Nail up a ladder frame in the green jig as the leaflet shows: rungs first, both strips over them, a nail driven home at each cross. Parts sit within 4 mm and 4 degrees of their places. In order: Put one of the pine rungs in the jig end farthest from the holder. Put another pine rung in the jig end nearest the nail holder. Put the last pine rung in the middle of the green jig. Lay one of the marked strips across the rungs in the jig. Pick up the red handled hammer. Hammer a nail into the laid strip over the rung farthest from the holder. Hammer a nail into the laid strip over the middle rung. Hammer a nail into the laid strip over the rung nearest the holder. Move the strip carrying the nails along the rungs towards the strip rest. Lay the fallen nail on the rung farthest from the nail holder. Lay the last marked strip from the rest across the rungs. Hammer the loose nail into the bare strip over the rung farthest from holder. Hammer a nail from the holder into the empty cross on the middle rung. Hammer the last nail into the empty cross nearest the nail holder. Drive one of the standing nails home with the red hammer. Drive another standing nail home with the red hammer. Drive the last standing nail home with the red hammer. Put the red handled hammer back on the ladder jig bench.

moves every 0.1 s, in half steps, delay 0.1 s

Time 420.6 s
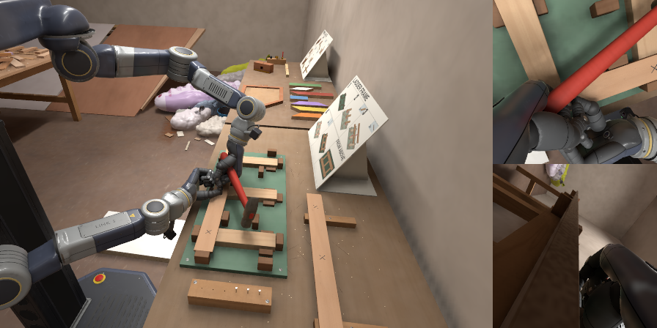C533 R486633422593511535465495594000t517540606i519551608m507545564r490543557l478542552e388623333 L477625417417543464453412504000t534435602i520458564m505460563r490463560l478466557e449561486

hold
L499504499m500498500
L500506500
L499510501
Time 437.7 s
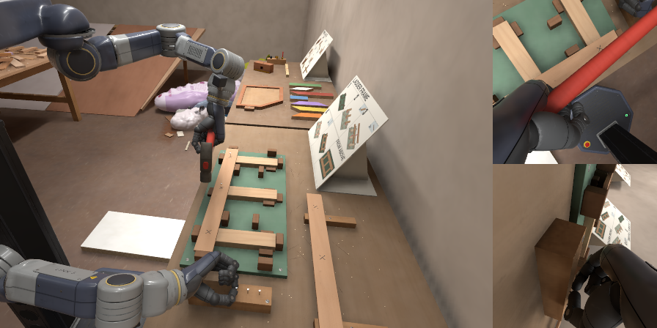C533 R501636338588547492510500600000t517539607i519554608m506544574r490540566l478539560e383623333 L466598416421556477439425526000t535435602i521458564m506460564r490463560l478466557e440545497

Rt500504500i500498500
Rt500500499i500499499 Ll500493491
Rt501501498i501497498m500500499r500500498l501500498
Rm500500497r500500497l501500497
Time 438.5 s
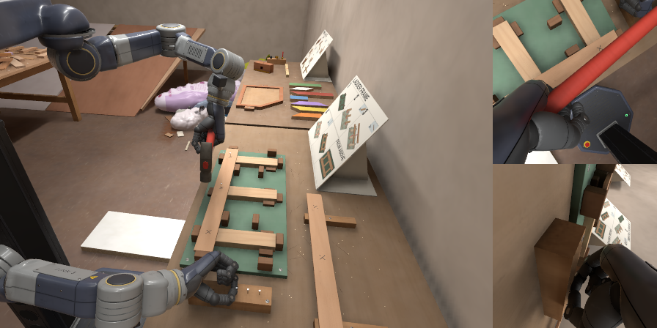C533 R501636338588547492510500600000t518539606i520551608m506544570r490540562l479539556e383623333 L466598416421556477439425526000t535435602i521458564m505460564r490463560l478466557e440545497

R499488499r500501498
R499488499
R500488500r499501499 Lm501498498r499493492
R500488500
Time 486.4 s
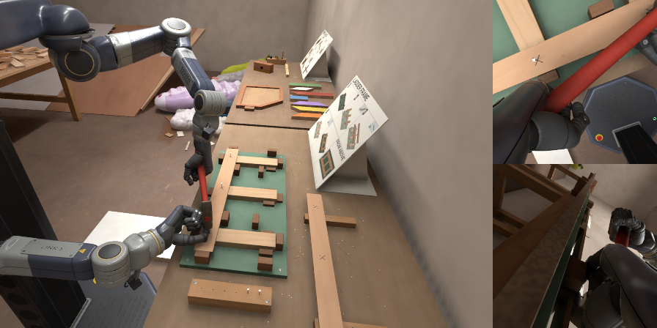C533 R482633377596519519481498598000t518540607i519552609m506540564r490538559l479538554e363621342 L458623419423561481438422499000t535435602i520458564m505460564r490463560l478466557e445543492

L548366496466532495500m501499498
L510454498i501499497
hold
Lm500499498
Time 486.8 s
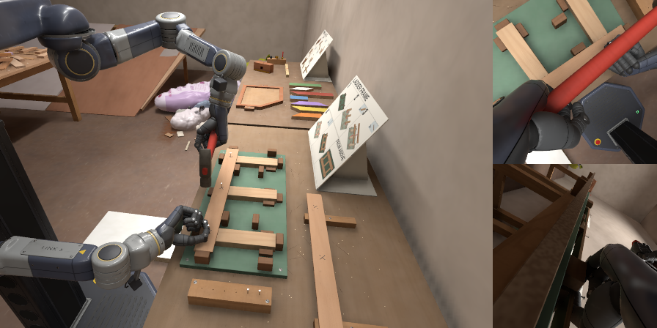C533 R482634377597518519481497598000t518540607i519552609m506540564r490538559l479538554e363621342 L467600418421560484438425524000t535435602i520458564m506460564r490463560l478466557e442538494

L499498499500500500500
hold
L499498499
Ll499493490
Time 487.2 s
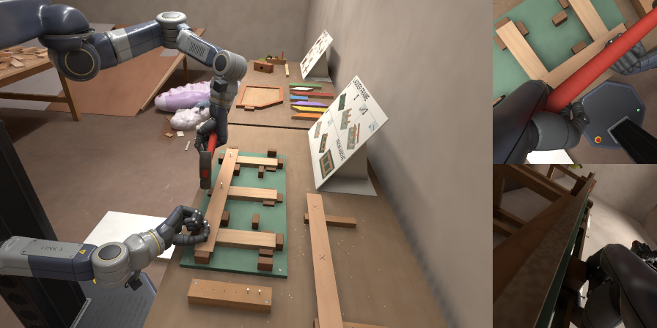C533 R482634377597518519481497598000t518540607i519552609m506540564r490538559l479538554e363621342 L467600418421559485439424523000t535435602i521458564m506460564r490463560l478466557e443537493

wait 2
R499496499
R499494499 Lm499499498r499493493
Ll500493490
Li500499496
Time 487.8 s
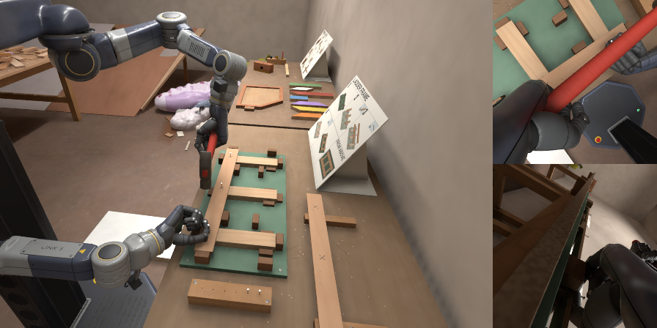C533 R482633377596518519482497598000t518540607i519552609m506540564r490538559l479538554e363621342 L467600418421559485439424523000t535435602i521458564m505460564r490463560l477466557e443537493

Lm500499498r499493492
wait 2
L456602502521474498500e497516506
L414708506547448498500e514536491
L439630503527468498500i500498497e511524491
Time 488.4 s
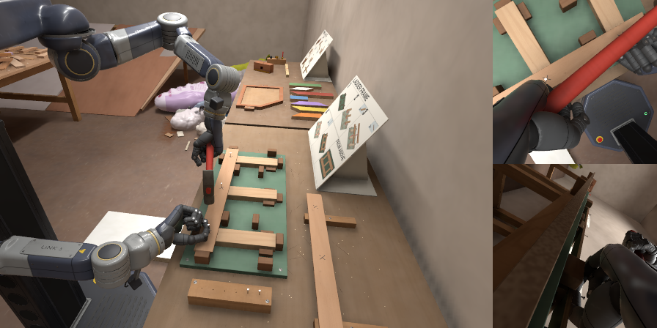C533 R482633377597518519481497598000t518540607i519552609m506540564r490538559l479538554e363621342 L461616419423561483437422504000t535435602i521458563m505460564r490463560l478466557e443538493

L527424495480518495500e485484513
L578308497456546494500m501499498e478466517
L555350494462536494500e486482512
L514446497e494500506
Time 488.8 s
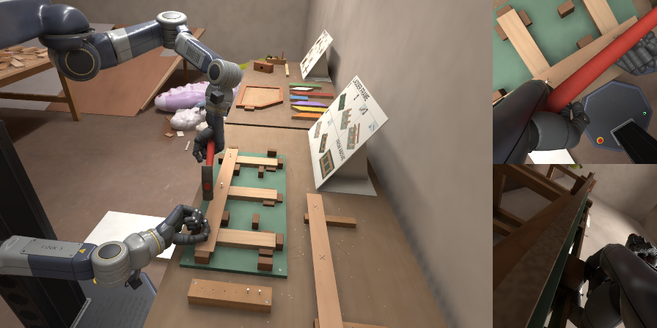C533 R482633377597518519481497598000t518540607i519552609m506540564r490538559l479538554e363621342 L467602418423561484437425520000t535435602i520458564m506460564r490463560l478466557e443537493

Lm500499498r500493492e499504501
L499496499
Li501499497
hold
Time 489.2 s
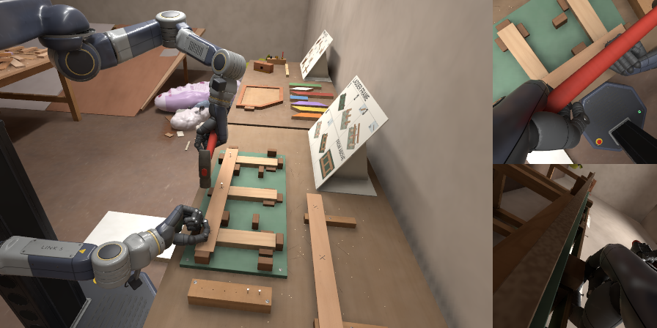C533 R482633377597518519481497598000t518540607i519552609m506540564r490538559l479538554e363621342 L467600418422560485438425524000t535435602i520458564m506460564r490463560l478466557e442537493

hold
Lr499493492
R500500500501500499500 Ll500493490
R501500501504500498500 Li500499497
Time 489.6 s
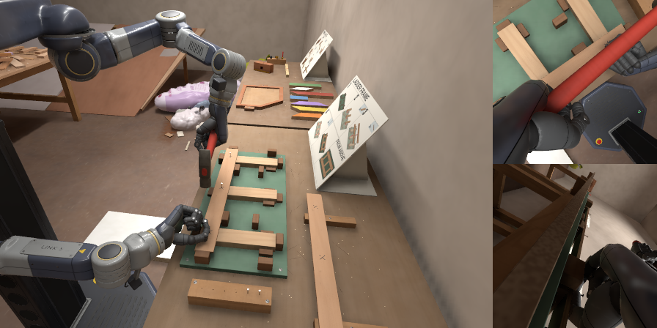C533 R482633377597518519481497598000t518540607i519552609m506540564r490538559l479538554e363621342 L467599418422560485438425524000t535435602i521458564m506460564r490463560l478466557e442537493

hold
Lm499499498
hold
L497498500500500500500i500499497
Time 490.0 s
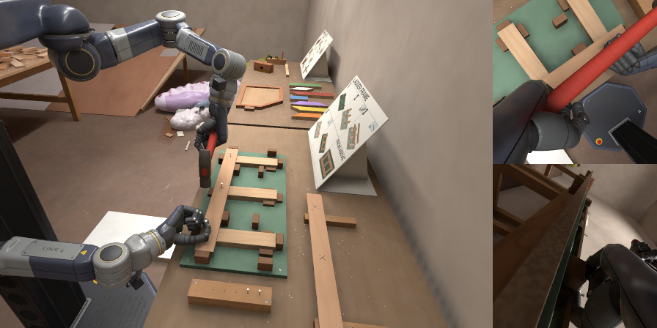C533 R483633377597517519481495598000t518540607i519552609m506540564r490538559l479538554e363621342 L467599418422560485438425524000t535435602i521458564m505460564r490463560l478466557e442537493

Lm500499498
hold
hold
hold
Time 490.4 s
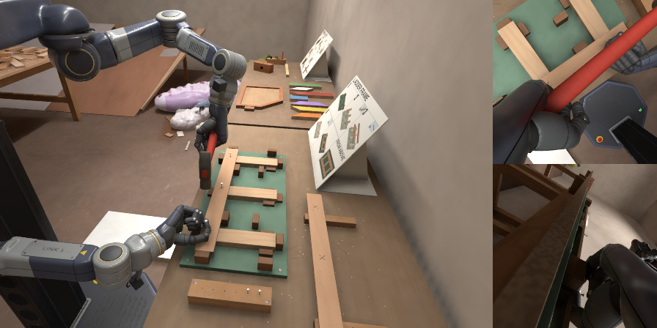C533 R483633377597517519481495598000t518540607i519552609m506540564r490538559l479538554e363621342 L467600418421560486438424522000t535435602i521458564m505460564r490463560l478466557e443536493

Rt500503500i500499499m500503508r500502507l500501505 Lr499493492
Rt500502499i501497498m500504509r500502506 Ll500493491
Rt500502498m500503505r500502502l500501502
Rt500502498i501496497m500502499l500501498
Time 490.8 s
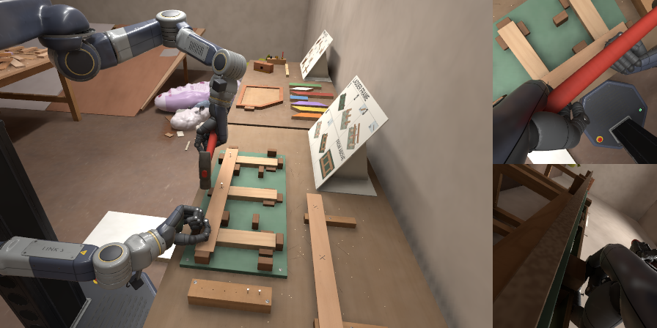C533 R483633377597517519481495598000t518541607i519552609m506543572r490540565l479539559e363621342 L467600418421560486438424522000t535435602i521458564m505460564r490463560l478466557e443536493

Ri500496498r500500497 Lm501499498
Rm500500498r500501498l500501498 Li500499496
hold
hold
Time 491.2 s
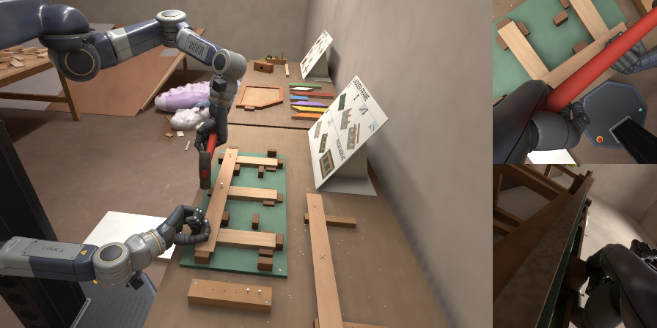C533 R483633377597517519481495598000t517540606i519552609m506544569r490541562l479540556e363621342 L467600418421560486438424522000t535435602i521458564m506460564r490463560l478466557e443536493

Lm500499498
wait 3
Lm499499498
R500500500
R500500500501500499500
R500500500
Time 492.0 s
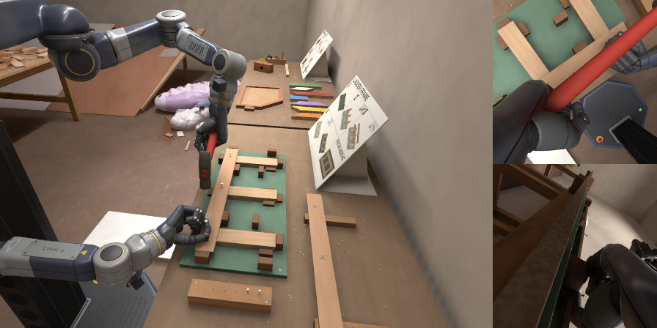C533 R483633377597517519481495598000t517540606i519551609m506543569r490541561l478540556e363621342 L467600418421560486438424522000t535435602i521458564m505460564r490463560l478466557e443536493

R503502500501500499500
Lm500499498
R501500501501500499500
Rm500500499r499500499l500500499
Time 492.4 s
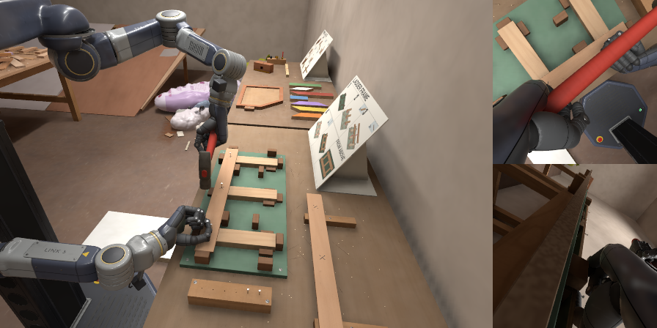C533 R484633378597516519481495598000t517540606i519551609m506543569r490541561l478540556e364621342 L467600418421560486438424522000t535435602i521458564m505460564r490463560l478466557e443536493

hold
Rr500500499 Lm501499498
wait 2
R499496499 Li499499497
R499494499503500500500
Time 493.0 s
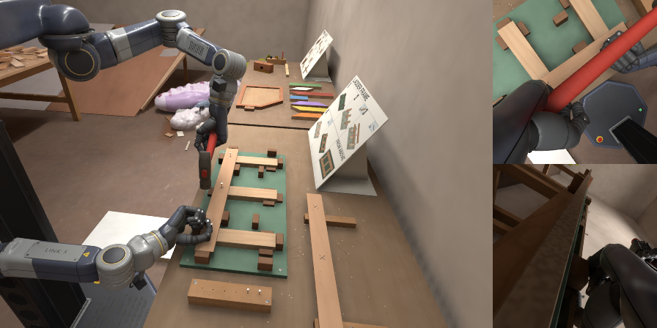C533 R484633378597516519481494598000t517540606i519551609m506544568r490541560l478540555e364621342 L467600418421560486438424522000t535435602i521458564m506460564r490463560l478466557e443536493

R494494497507500498500
R491496495510500498500 Lm500499498
R490498496511500500500 Li500500496
R491500495510500498500 Lm499499498
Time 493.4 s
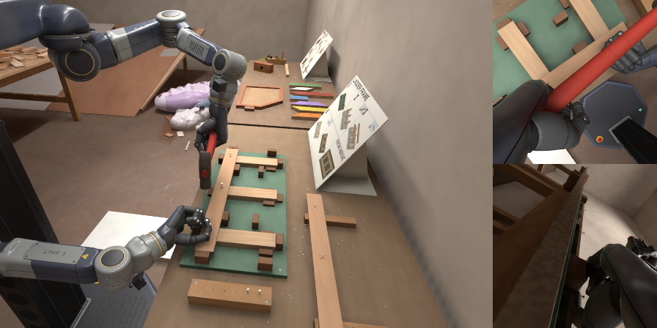C533 R483633377597514520481490598000t517540606i519551609m506543568r490541560l478540555e364621342 L467600418421560486438424522000t535435602i520458564m506460564r490463560l478466557e443536493

R496504496 Li501499496
R499504499
Ll499493490
hold
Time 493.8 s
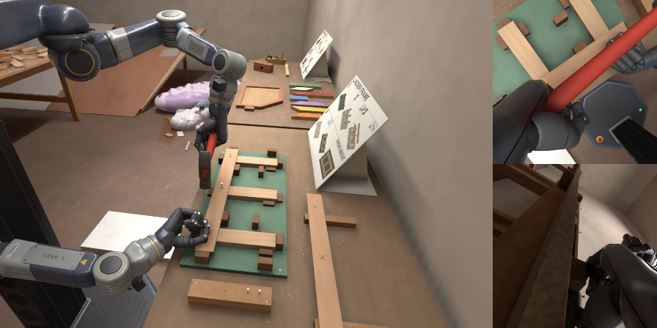C533 R482633377597513521481486597000t517540606i519551609m506543568r490541560l478540555e363621343 L467600418421560486438424522000t535435602i521458564m505460564r490463560l478466557e443536493

Li500499497
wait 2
Lm501499498l500493490
Rm499499499r500498499l501499499
hold
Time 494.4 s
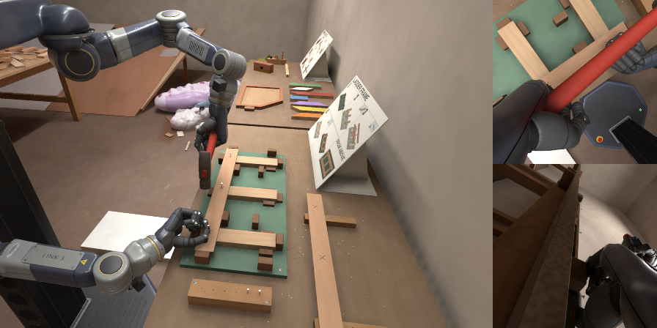C533 R482633377597513521481486597000t517540606i519551609m506543568r490541560l478540555e363621343 L467600418421560486438424522000t535435602i521458564m506460564r490463560l478466557e443536493

hold
Rm500499499r500498499l501499500
Rm500499499
Rm500499499
Rm500499499 Lm500499498
Rm500499499 Lm499499498
Rm500499498
hold
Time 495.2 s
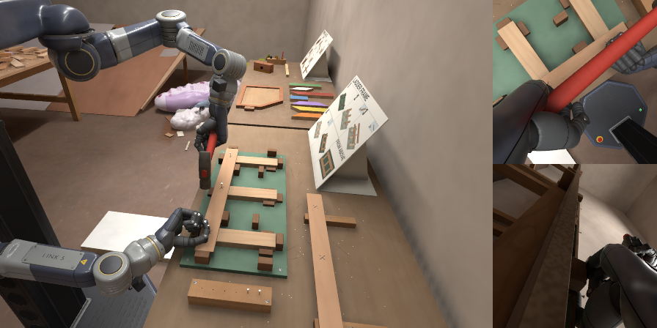C533 R482633377597513521481486597000t517540606i519551609m506541565r491538559l479538554e363621343 L467600418421560486438424522000t535435602i521458564m505460564r490463560l478466557e443536493

hold
L499502499494502497500
L500508500491502497500l500493490
hold
Lm500499498
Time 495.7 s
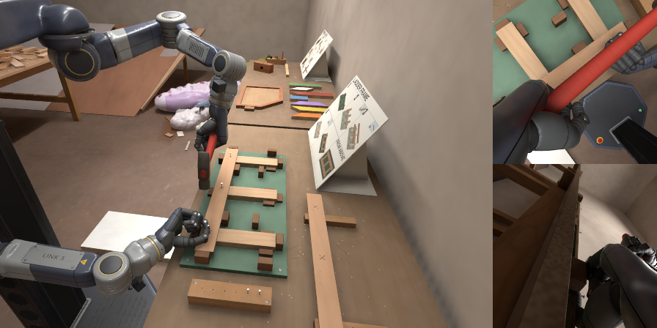C533 R482633377597513521481486597000t517540606i519551609m506540564r491538559l479538554e363621343 L467601418421560486438425524000t535435602i521458564m505460564r490463560l478466557e443538493

hold
Lm501499498
L499498499
hold
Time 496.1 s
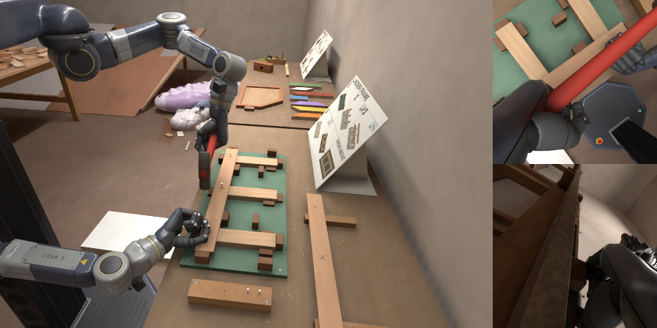C533 R482633377597513521481486597000t517540606i519551609m506540564r491538559l479538554e363621343 L468601418421560486438425524000t535435602i521458564m506460564r490463560l478466557e443538493

hold
hold
R499500499499500504500
R500500500496500507500
R500498500496500507500
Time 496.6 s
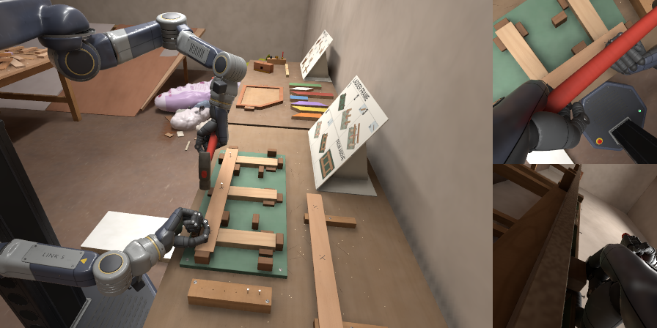C533 R483633377597515520481487597000t517540606i519551609m506540564r491538559l479538554e363621343 L468601418421560486438425524000t535435602i521458564m506460564r490463560l478466557e443538493

R499498499496500507500 Li501499496m499499498
hold
hold
hold
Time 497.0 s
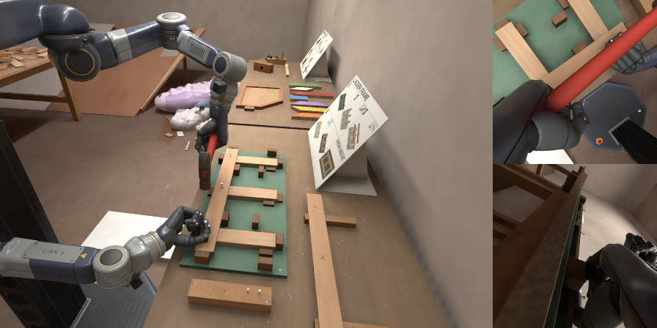C533 R483634377596520520482488598000t517540606i519551609m506540564r491538559l479538554e363621342 L468601418421560485438425524000t535435602i521458564m505460564r490463560l478466557e443538493

R497500500496500499500
R497500500491500497500 Li500499497
hold
hold
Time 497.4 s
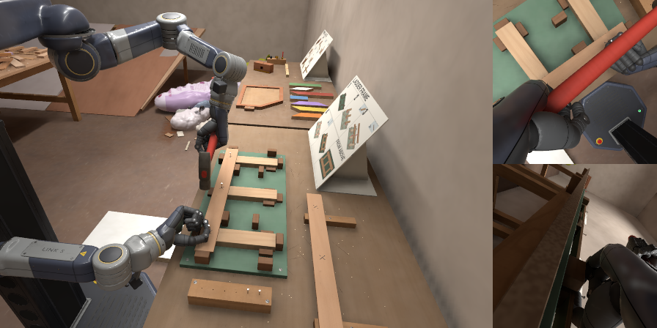C533 R483634377596520519482492598000t517540606i519551608m506540564r491538559l479538554e363621342 L468601418421560486438425524000t535435602i521458564m505460564r490463560l478466557e443538493

Li500499497m501500497
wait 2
L491506497494496500500i499499497m500499498
L486514495493490502500r500493492
L484514496493490502500
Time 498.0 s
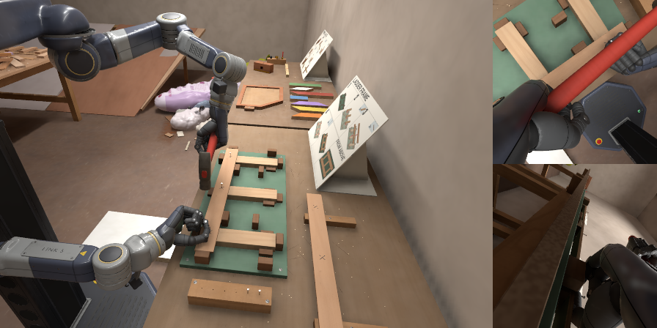C533 R483634377596520519482492598000t517540606i519551608m506540564r491538559l479538554e363621342 L467602418421559484439425524000t535435602i521458564m506460563r490463560l478466557e442539494

L489510497493492502500
L494504497
L496500499i500499496m500498499
hold
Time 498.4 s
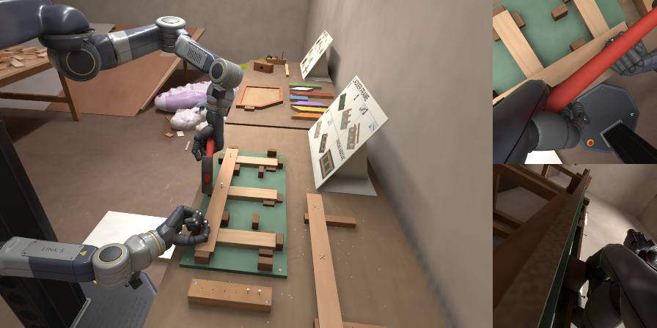C533 R483634377596520519482492598000t517540606i519551609m506540564r491538559l479538554e363621342 L465605417421557478439424522000t535435602i520458564m506460564r491463560l478466557e441541496

Li501499496r499493492
Lm499499498
hold
L494512500501496499500
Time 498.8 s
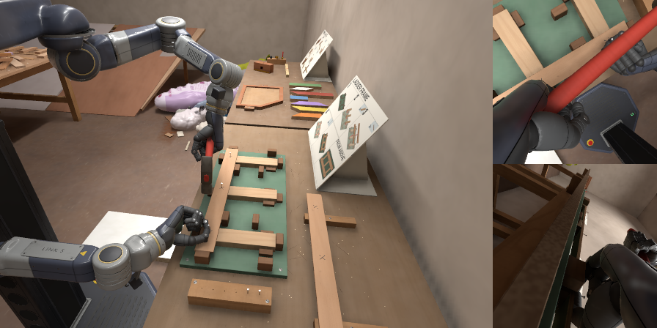C533 R483634377596520519482492598000t517540606i519551609m506540564r491538559l479538554e363621342 L465605417421557478439424522000t535435602i521458564m505460564r490463560l478466557e441541496

L468596508528480497500e510498490
L437688514555462494500e536508465
L445648511544470495500
L507466496489506497500
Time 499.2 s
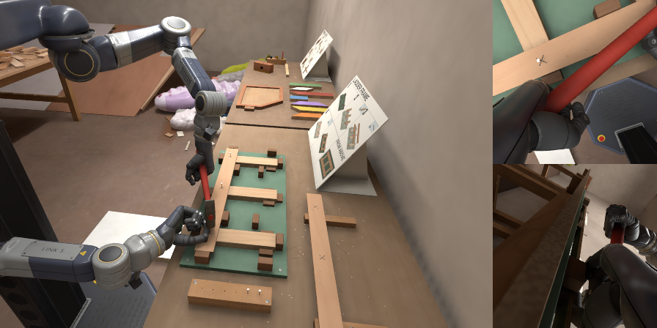C533 R482634377596520519482492598000t517540606i519551609m506540564r491538559l479538554e363622342 L456631419425563481437423491000t535435602i521459563m505460564r490464560l478466558e445542492

L558324489449534501500i500498498m501498499r499493492l500493490e458482541
L553334487452534501500r499493492e474486525
L520422494476516499500e492494506
hold
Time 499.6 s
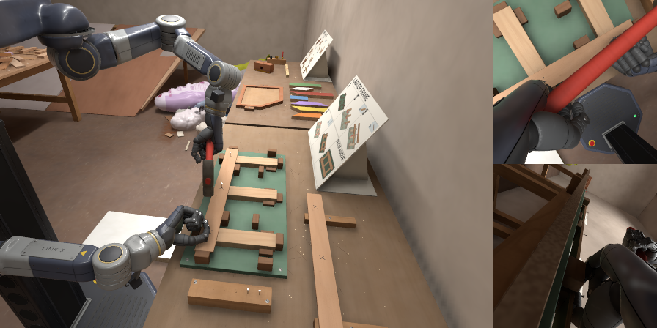C533 R482634377596520519482492598000t517540606i519551609m506540564r491538559l479538554e363620342 L465605418421558478438424521000t535435602i521458563m506459564r490463560l478466557e441540496

L500496497496500499500
L501496499m500499498
Li499499497
hold
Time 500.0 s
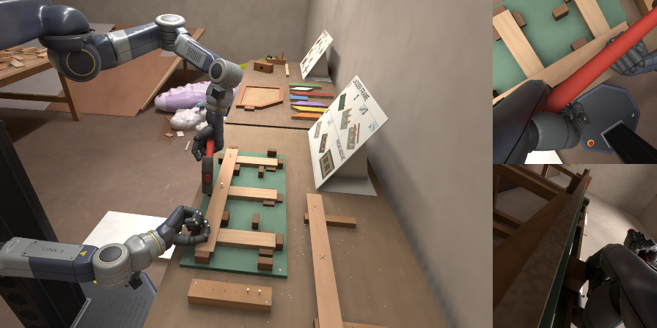C533 R483634377596520519482492598000t517540606i519551609m506540564r491538559l479538554e363621342 L465605418421558478439424521000t535435602i521458564m506459564r490463560l478466557e441540495

hold
L500490500500504494500
L501484501503506491500
L500486500i500499497m500500497
Lr499493493
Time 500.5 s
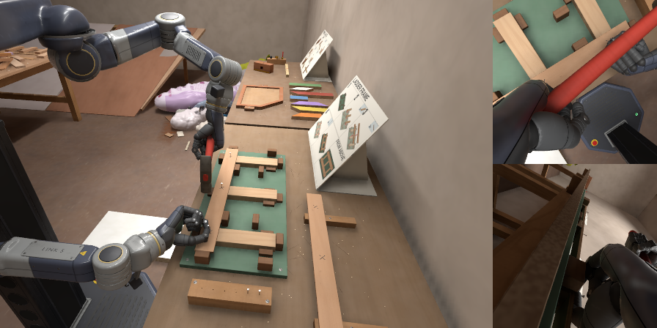C533 R483634377596520519482492598000t517540606i519551609m506540564r491538559l479538554e363621342 L465603418422560481437425521000t535435602i520458564m506459564r490463560l478466557e441538495

hold
Li501499497
hold
Lm500499498
L494508500500498497500
L468584502521480498500r499493492
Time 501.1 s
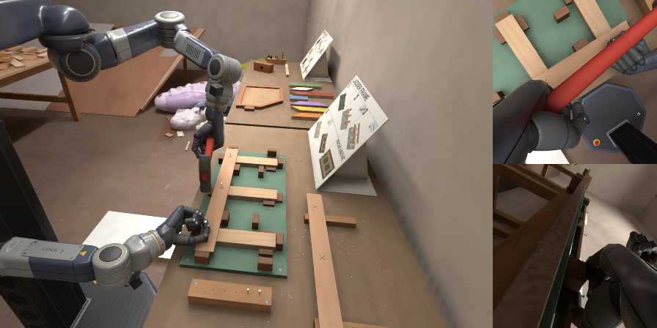C533 R483634377596520519482492598000t517540606i519551609m506540564r491538559l479538554e363621342 L465603418422560482437425521000t535435602i521458564m505460564r490463560l478466557e441537495

L434674506547460498500l499493491e531518474
L432672507547460498500e543522458
L494506500500498497500i500498497e497496503
L556344496458536498500l500494490e457478542
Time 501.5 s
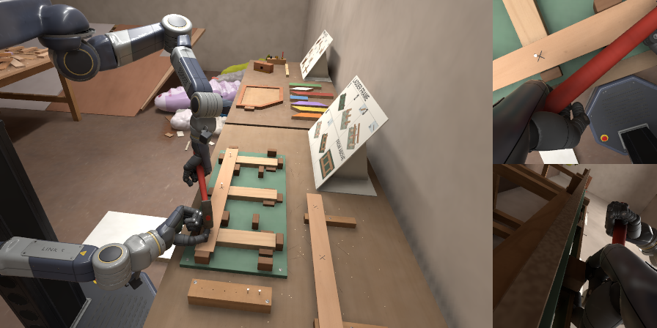C533 R483634377596520519482492598000t517540607i519551608m506540564r491538559l479538554e363621342 L455631419427566482436425487000t535435602i521459563m505460563r490464560l477465558e447541489

L565318493450542497500i499498498e467478529
L531398494469524498500
L506470497
L500494497i500499497
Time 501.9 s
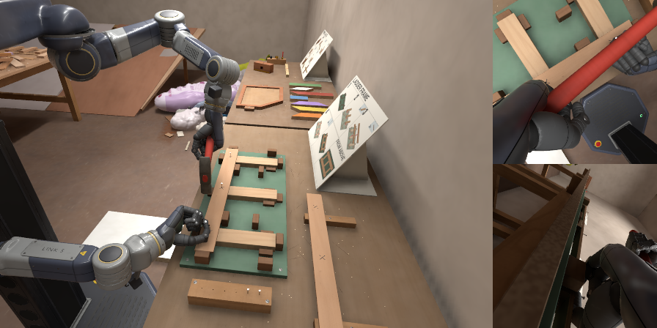C533 R483634377596520519482492598000t517540606i519551608m506540564r491538559l479538554e363621342 L465603418423561482436426520000t535435602i520457564m505460564r490463560l477466558e441537495

L500496497496500499500
L499496499
Lm500498499
Li500500496l501493490
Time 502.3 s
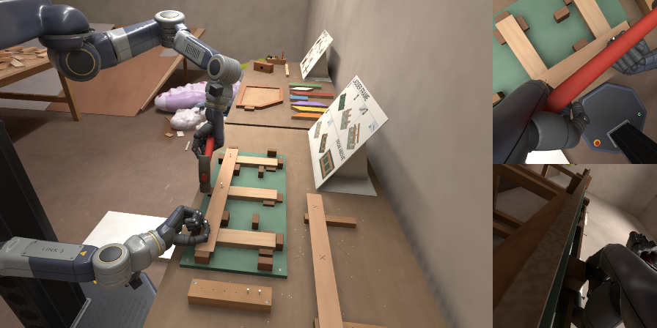C533 R483634377596520519482492598000t517540606i519551608m506540564r491538559l479538554e363621342 L465603418423561482437425521000t535435602i520457564m505460564r490463560l477466558e441537495

Lr500493492
L501494499493502499500m500499498
L506490497492502500500
L507490496492502500500
L504492496492502500500l500494489
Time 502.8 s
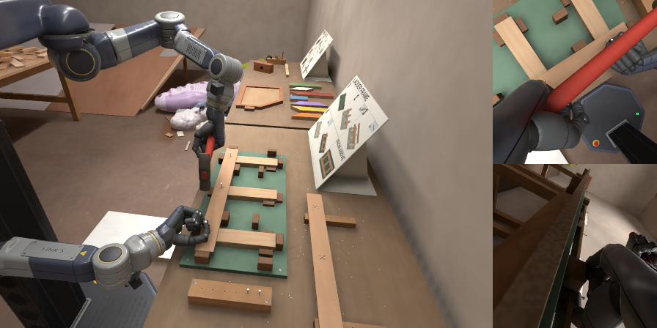C533 R483634377596520519482492598000t517540606i519551608m506540564r491538559l479538554e363621342 L466602418422560482438425523000t535435602i520458564m505460564r490463560l478465558e441538495

L501494496i501500496
hold
L499496499496500499500
Ll500493490
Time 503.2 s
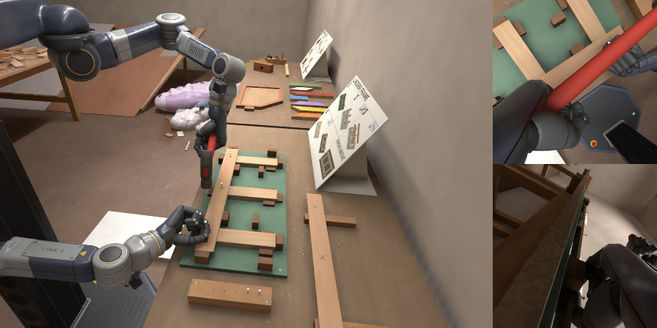C533 R483634377596520519482492598000t517540606i519551608m506540564r491538559l479538554e363621342 L467601417421558481439425525000t535435602i521458564m505460564r490463560l478466557e442539494

Li500499497
hold
L496500499i499499497
L470572502516484498500e500504500
L435672510545460499500e517514485
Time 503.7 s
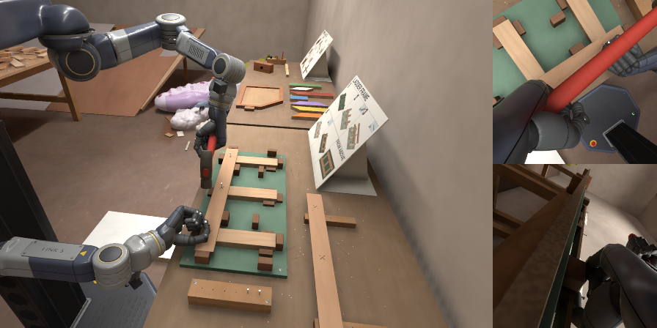C533 R483634377596520519482492598000t517540606i519551608m506540564r491538559l479538554e363621342 L466604417421559480438425523000t535435602i521458564m505460564r490463560l478466557e442539495

L428680512547458500500e528526477
L490510499500496497500e497500503
Rl500499501 L558340492456536494500i500499497r499493493e467480532
Ri500498499 L565320490452542495500e476484522
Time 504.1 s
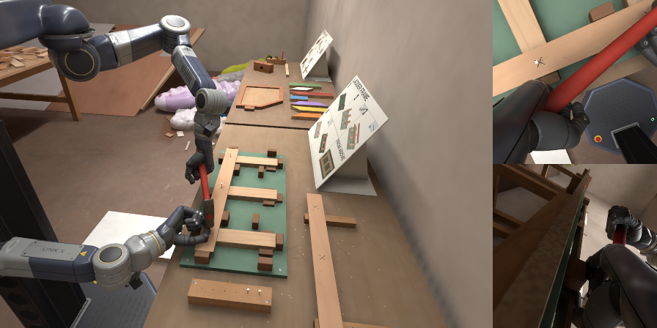C533 R483634377596520519482492598000t517540606i519551608m506540564r491538559l479538554e363621342 L460620419424561479437422503000t535435602i520458564m505459564r491463560l478466557e444541492

L530404495472522498500e492494506
L506474497
Lm500500498
L499496499496500499500i501499497
